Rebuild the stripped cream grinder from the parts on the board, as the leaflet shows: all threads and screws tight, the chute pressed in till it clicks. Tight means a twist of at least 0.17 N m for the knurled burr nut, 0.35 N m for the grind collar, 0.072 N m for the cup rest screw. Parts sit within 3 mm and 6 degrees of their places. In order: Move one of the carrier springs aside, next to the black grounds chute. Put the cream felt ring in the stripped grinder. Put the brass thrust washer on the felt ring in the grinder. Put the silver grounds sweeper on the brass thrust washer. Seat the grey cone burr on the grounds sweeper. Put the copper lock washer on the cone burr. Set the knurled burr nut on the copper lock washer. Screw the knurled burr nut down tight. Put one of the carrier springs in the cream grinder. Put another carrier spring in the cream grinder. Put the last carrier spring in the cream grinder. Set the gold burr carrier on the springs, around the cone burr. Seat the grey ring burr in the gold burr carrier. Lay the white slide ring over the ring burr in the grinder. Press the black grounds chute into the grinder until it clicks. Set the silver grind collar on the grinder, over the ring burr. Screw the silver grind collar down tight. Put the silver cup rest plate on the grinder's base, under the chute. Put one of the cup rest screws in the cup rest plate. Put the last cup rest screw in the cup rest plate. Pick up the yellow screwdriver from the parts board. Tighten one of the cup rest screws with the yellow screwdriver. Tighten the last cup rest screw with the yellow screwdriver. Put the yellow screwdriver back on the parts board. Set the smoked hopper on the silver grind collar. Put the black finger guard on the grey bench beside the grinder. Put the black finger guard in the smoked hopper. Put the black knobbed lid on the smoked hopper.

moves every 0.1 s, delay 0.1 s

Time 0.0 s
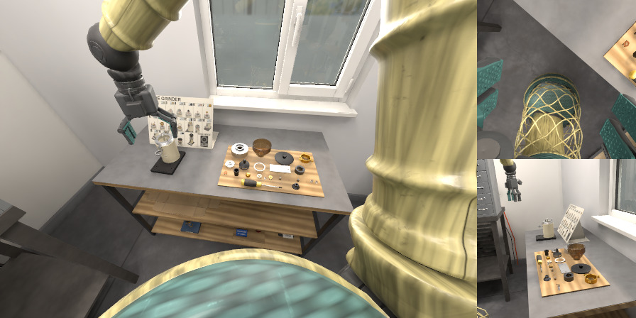C545 R435577349501600500597499525112e535465310

hold
R503502501500502500500
R509505502501505500492
R519512504502510501500
R529519507503516501493
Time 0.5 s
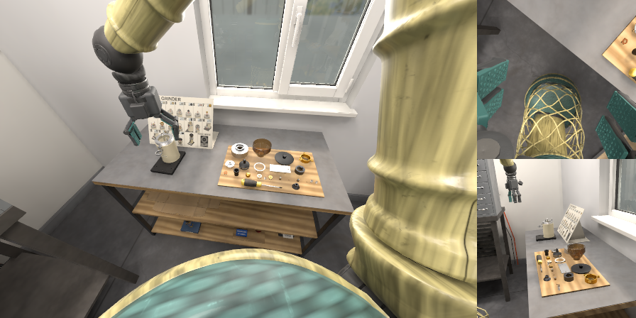C545 R440580350500600501598499518104e537464308

R538524510503521500500
R543527511504524500493e504491483
R544528511504524500500
R546529512504525499493
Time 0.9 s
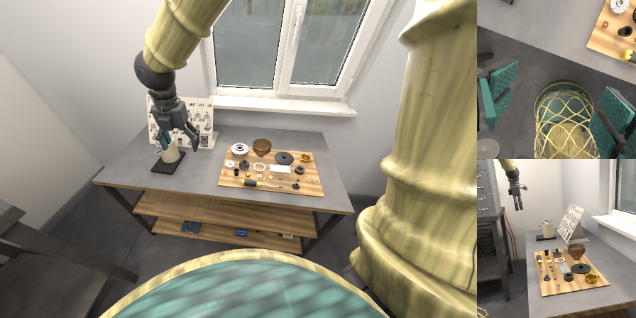C545 R455590354501600505599500488090e538461302

R545529512504525498500
R544529511504525498493e483496485
R545529511504525498500e480499489
R546528512504525497494e476501492
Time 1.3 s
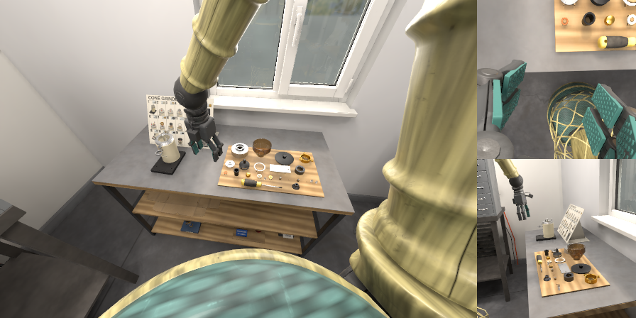C545 R475603359505599510588500452076e534459296

R545528512504525497500e473504496
R544529511504525496493e471507501
R545529511503525496500e470510506
R546529511503525496493e470513511
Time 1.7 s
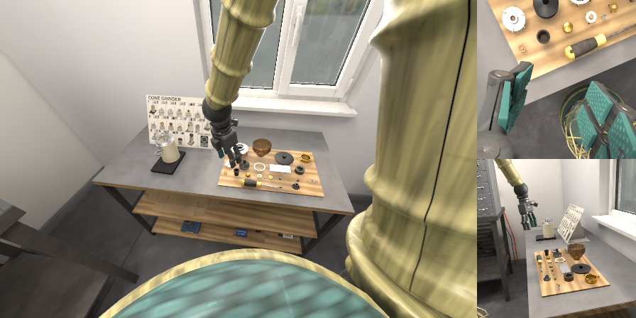C545 R495616363514598511563500423062e524460295

R546529512503524496500e472516516
R545530511502524496493
R545530511501525495500
R545530511501526495500
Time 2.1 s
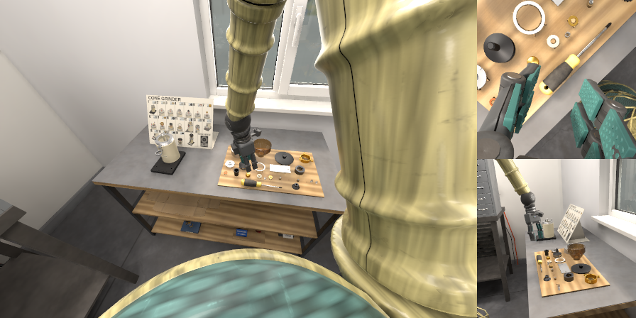C545 R515628368522597507530500405048e514467303

R542528510501522495500
R537526509501514497500e495522529
R528521508500507498500e503516525
R519514505500502499497
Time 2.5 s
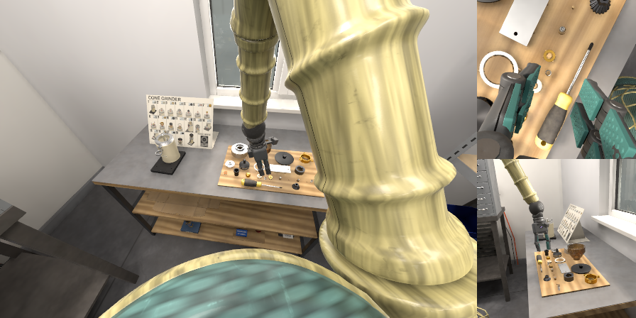C545 R533640372528596501503500400048e509476316

R509508502500500499497
hold
hold
hold
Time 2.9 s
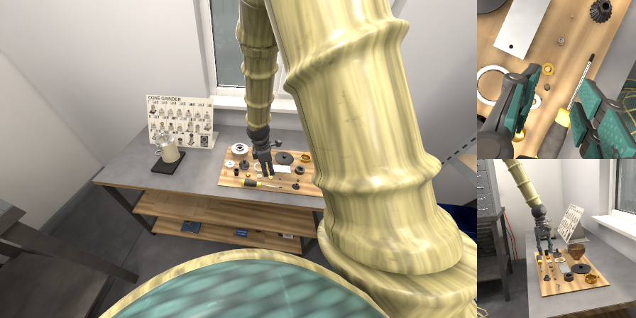C545 R536643373529596500502500400045e510480320

R500500500
hold
hold
R500504501500500500497
R501511502
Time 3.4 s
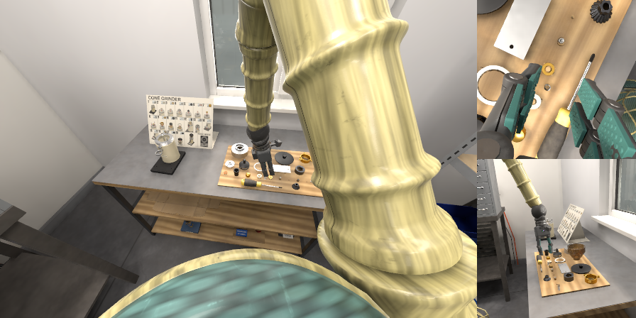C545 R536643373529596500502500400045e510480320

R502520503500499500488
R503526504500499500482
R503525504501499500500
R503520503
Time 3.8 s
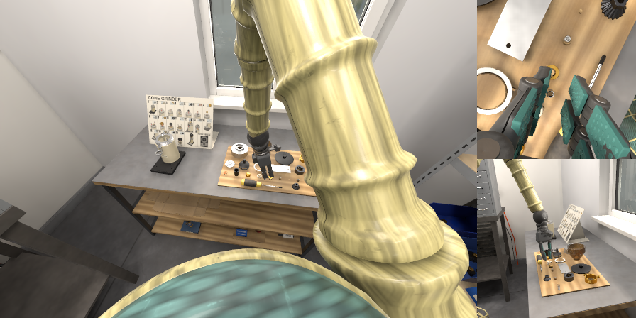C545 R537652375529596500503500400024e508485326

R503515501
R503512500
R502508500
R501504500
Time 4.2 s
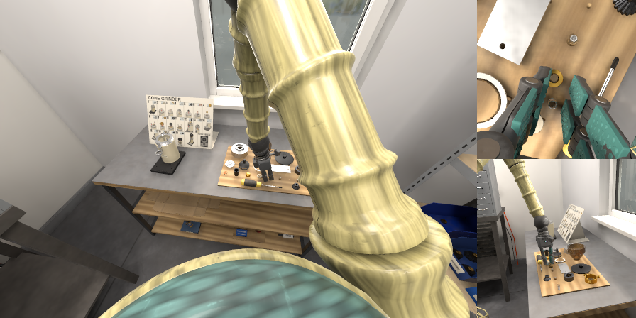C545 R538659375529596501503500400024e506491332

hold
hold
R500500499500500500485
hold
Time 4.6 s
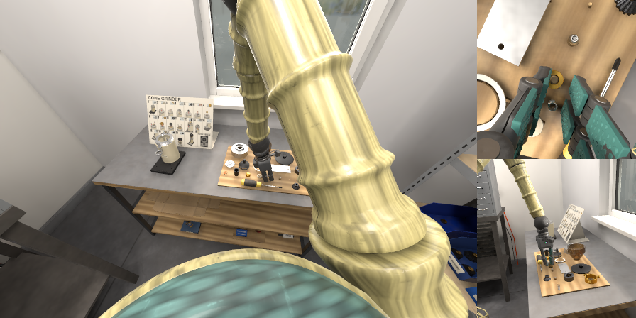C545 R539659375529596501503500400024e506492332

hold
hold
R499499500
R498497500
R498493500
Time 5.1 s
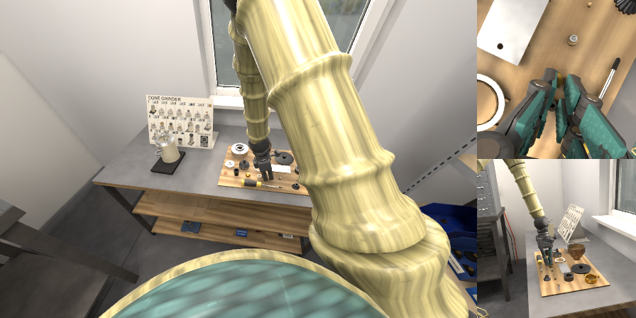C545 R538659375529596501503500400011e506492332

R497488500
R495484500e506487490
R496486499e506489492
R497491499e503493494
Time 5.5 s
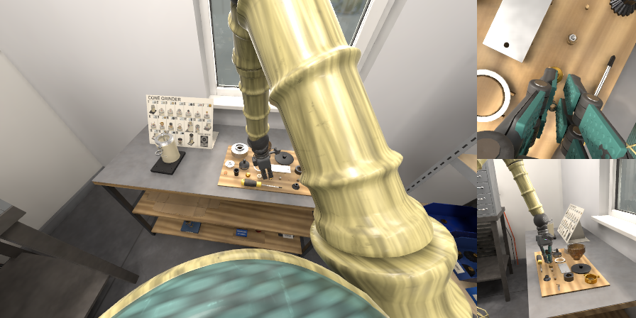C545 R537655375529596501503500400011e507488329

R498496500e501497497
Re501499499
hold
hold
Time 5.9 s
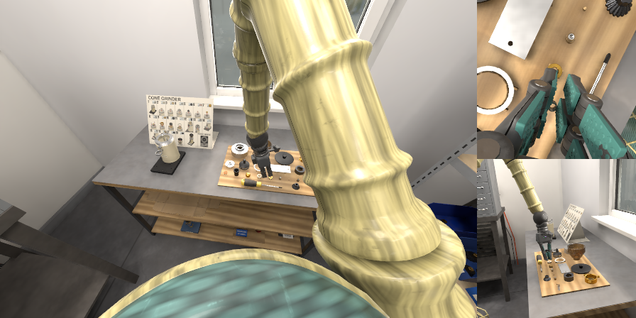C545 R536652375529596501503500400011e508486327

R500494500
R499487500
R492480498500500501500
R482478497
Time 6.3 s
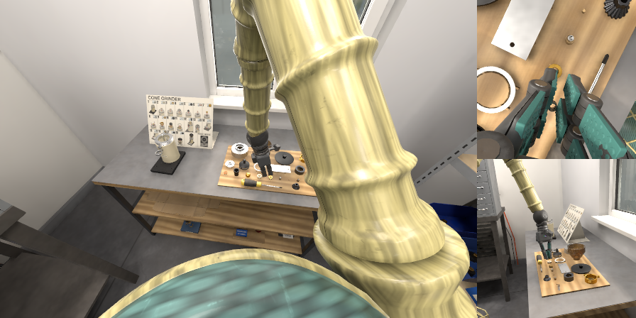C545 R536650375529596501503500400011e508485325

R471485496500500502500
R462495495499500503500
R458500495499500503500
R458500495500500504500
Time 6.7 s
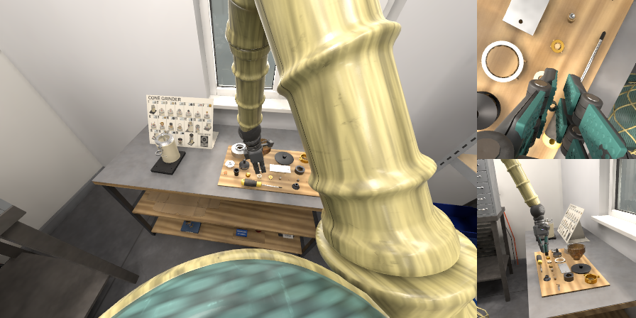C545 R525644374526596501503500400011e507480319

R459500494500500504500e494499495
R459500494500500504500e494500496
R461502495499500504500e492502497
R465504495499500503500e497503502
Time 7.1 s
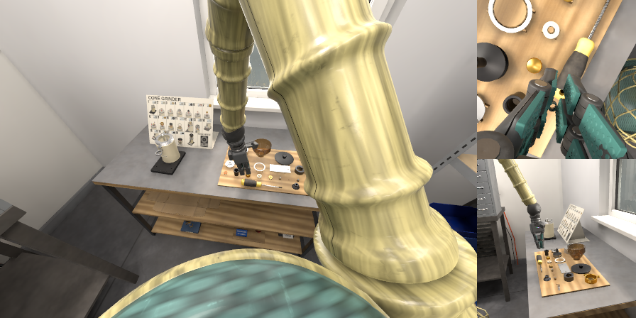C545 R506644371522598501503501400011e501480316

R477512497500500502500e502507511
R490520499e499512516
R498524500
R499524500
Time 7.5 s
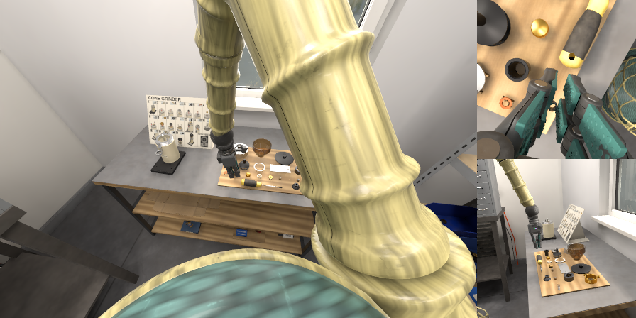C545 R496650370519598501503500400011e498485320

R500521500
R501517500
R500511500
R500507499
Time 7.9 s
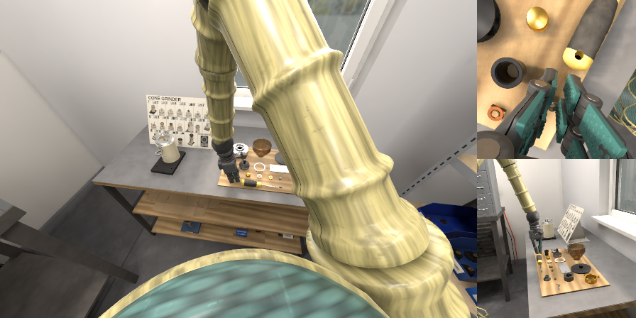C545 R496658370519598501503500400011e496490324

hold
hold
hold
R499501500
